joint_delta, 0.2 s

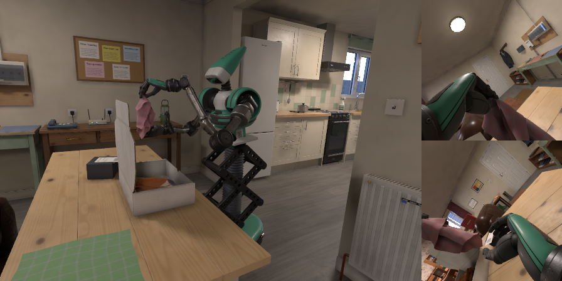R joints 22 39 -36 119 -18 -19 148, 541 -29 977, 38 92 5, 92 -38 -1, 39, tips 15 21 124, 21 74 125, 4 75 125, -12 76 122, -27 78 109. L joints 56 23 -17 117 36 -68 13, 591 82 1170, 61 -33 -72, -63 34 -70, 0, tips 14 -41 124, 22 -50 126, 3 -48 126, -13 -47 122, -27 -49 110. Torso joints 220. Base. Camera 837 1292 1205, -46 -87 -21, -89 46 3

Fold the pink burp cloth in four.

R516497492469516543506502t500498500i500500500m500500500r500500500l500500500 L501509515480571521453500t507463479i496523489m502512493r500500500l500499500 B500500500
